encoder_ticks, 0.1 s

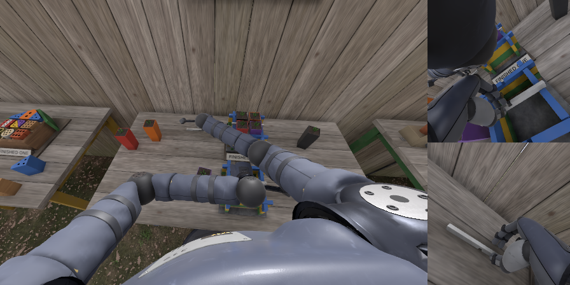R joints 47 6 -52 49 0 -56 64, 706 -111 36, 10 -3 -99, 95 -29 11, 16, tips 15 31 124, 24 62 126, 6 62 125, -10 40 66, -21 39 59. L joints 47 -10 -95 107 11 -104 84, 292 -182 150, 0 0 -100, -94 33 0, 2, tips 14 -38 124, 24 -54 125, 7 -55 126, -10 -43 56, -22 -42 51. Torso joints 800. Base. Camera 121 -18 701, 56 -15 -82, -26 -97 0
2579,2112,1451,2601,2052,1412,2778,16,15,31,124,24,62,126,6,62,125,-10,40,66,-21,39,59,2582,1940,970,3270,2177,867,3005,2,14,-38,124,24,-54,125,7,-55,126,-10,-43,56,-22,-42,51,800,0,0,2048

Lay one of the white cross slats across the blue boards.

2576,2112,1450,2596,2049,1419,2781,16,15,31,124,24,63,125,6,62,125,-10,40,66,-21,39,59,2582,1938,969,3268,2177,866,3005,0,17,-55,117,22,-48,122,6,-45,122,-10,-44,56,-22,-42,51,800,0,0,2048
